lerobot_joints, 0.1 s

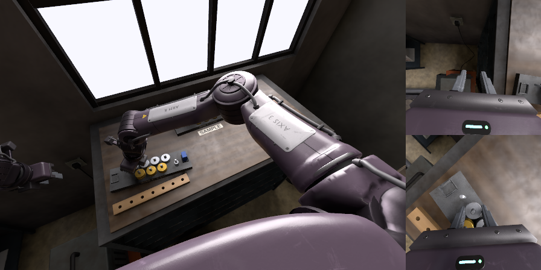R joints 86 -4 -113 70 -48 -2 -74, 511 146 51, 17 29 -94, 86 -50 0, 37. L joints 102 74 -120 100 -54 -10 -61, 519 408 109, 34 2 -94, 8 -100 0, 34. Torso joints 836. Base. Camera 128 -21 660, 58 -20 -79, -32 -95 0
{"right_j1.pos": 86.0, "right_j2.pos": -3.7, "right_j3.pos": -112.8, "right_j4.pos": 70.0, "right_j5.pos": -48.3, "right_j6.pos": -1.9, "right_j7.pos": -74.1, "right_grip.pos": 34, "left_j1.pos": 102.5, "left_j2.pos": 74.0, "left_j3.pos": -119.9, "left_j4.pos": 100.4, "left_j5.pos": -54.1, "left_j6.pos": -9.7, "left_j7.pos": -61.3, "left_grip.pos": 31, "t1.pos": 836.0, "forward.pos": 0.0, "left.pos": 0.0, "turn_left.pos": 0.0}

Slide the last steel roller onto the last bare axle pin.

{"right_j1.pos": 85.9, "right_j2.pos": -3.9, "right_j3.pos": -112.8, "right_j4.pos": 69.8, "right_j5.pos": -48.3, "right_j6.pos": -1.8, "right_j7.pos": -74.2, "right_grip.pos": 43, "left_j1.pos": 102.4, "left_j2.pos": 73.9, "left_j3.pos": -119.9, "left_j4.pos": 100.3, "left_j5.pos": -54.1, "left_j6.pos": -9.7, "left_j7.pos": -61.4, "left_grip.pos": 31, "t1.pos": 835.9, "forward.pos": 0.1, "left.pos": 0.0, "turn_left.pos": 0.0}
